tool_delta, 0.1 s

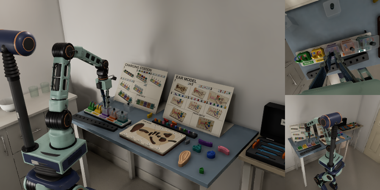R -290 835 1797, 0 100 0, 75 0 -67, 13. Base. Camera 935, -2 40 92, 100 5 0

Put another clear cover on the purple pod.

R500500502500500500519 B500500500
